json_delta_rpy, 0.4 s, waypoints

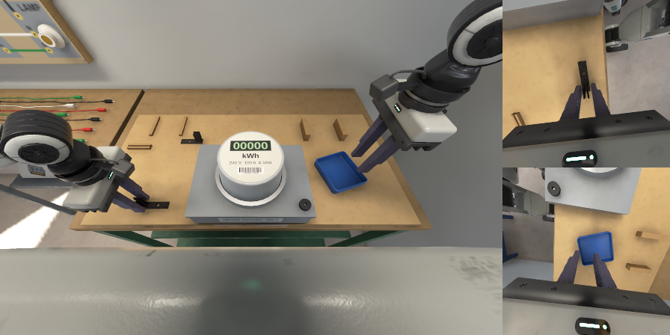R 373 -268 142, 1 0 -100, 100 -1 1, 35. L 306 301 37, 0 0 -100, -100 -1 0, 25. Base. Head 0 57. Camera 140 0 474, 54 0 -84, 0 -100 0

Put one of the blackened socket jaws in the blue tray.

{"right": {"position": {"x": -0.1, "y": 0.3, "z": -0.5}}, "left": {"position": {"x": 0.2, "y": 0.1, "z": 3.0}, "rotation": {"roll": -0.3, "pitch": -0.1, "yaw": 0.2}, "grip": 0.00}, "head": {"pan": 0.0, "tilt": -0.1}}
